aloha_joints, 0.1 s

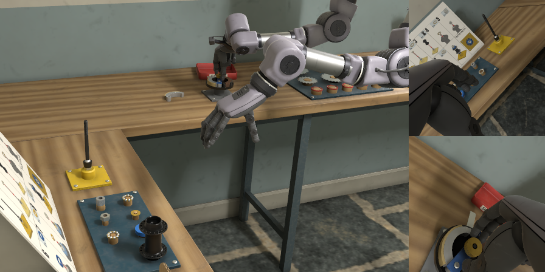R joints 15 -9 71 -46 -85 91, 496 -296 864, 1 1 -100, 10 -100 -1, 35, tips 15 22 124, 23 72 125, 5 71 125, -11 40 66, -27 37 59. L joints 22 22 83 23 -68 -3, 593 425 960, 0 0 -100, -100 0 0, 96, tips 15 12 123, 26 -105 124, 5 -106 125, -16 -106 122, -40 -102 103. Torso joints 570. Base. Camera 836 1590 1524, -14 -89 -43, -99 13 5
[0.376, 0.381, 1.441, 0.397, -1.179, -0.052, 1.00, 0.015, 0.012, 0.123, 0.026, -0.105, 0.124, 0.005, -0.106, 0.125, -0.016, -0.106, 0.122, -0.040, -0.102, 0.103, 0.264, -0.164, 1.238, -0.795, -1.484, 1.580, 0.36, 0.015, 0.022, 0.124, 0.023, 0.072, 0.125, 0.005, 0.071, 0.125, -0.011, 0.040, 0.066, -0.027, 0.037, 0.059, 0.570, 0.000, 0.000, 0.000]

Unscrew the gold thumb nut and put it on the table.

[0.379, 0.380, 1.438, 0.398, -1.180, -0.053, 1.00, 0.015, 0.012, 0.123, 0.026, -0.105, 0.124, 0.005, -0.106, 0.125, -0.016, -0.106, 0.122, -0.040, -0.102, 0.103, 0.442, -0.150, 0.990, -0.709, -1.735, 2.036, 0.36, 0.015, 0.022, 0.124, 0.023, 0.072, 0.125, 0.005, 0.072, 0.125, -0.011, 0.040, 0.066, -0.027, 0.037, 0.059, 0.570, 0.000, 0.000, 0.000]
